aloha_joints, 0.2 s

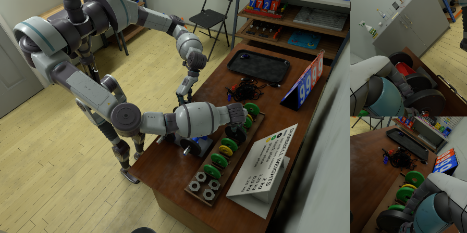R joints 78 5 -80 52 96 -57 -53, 769 191 131, 1 0 -100, 1 100 0, 14, tips 22 39 154, 30 74 155, 5 73 155. L joints 25 57 -32 121 83 -66 -63, 458 199 140, 17 -5 -98, 14 99 -3, 14, tips 24 -34 154, 30 -69 155, 7 -67 155. Torso joints 552. Base. Camera 990 -549 1090, -42 50 -75, 82 56 -9
[0.434, 0.993, -0.559, 2.115, 1.454, -1.153, -1.102, 0.12, 0.024, -0.034, 0.154, 0.030, -0.069, 0.155, 0.007, -0.067, 0.155, 1.364, 0.089, -1.392, 0.913, 1.673, -0.991, -0.929, 0.12, 0.022, 0.039, 0.154, 0.030, 0.074, 0.155, 0.005, 0.073, 0.155, 0.552, 0.000, 0.000, 0.000]

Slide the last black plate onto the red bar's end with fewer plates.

[0.436, 0.993, -0.558, 2.116, 1.454, -1.154, -1.101, 0.16, 0.023, -0.031, 0.154, 0.030, -0.074, 0.155, 0.007, -0.072, 0.155, 1.365, 0.090, -1.392, 0.915, 1.673, -0.992, -0.928, 0.00, 0.024, 0.060, 0.147, 0.030, 0.057, 0.150, 0.006, 0.067, 0.152, 0.551, 0.000, 0.000, 0.000]
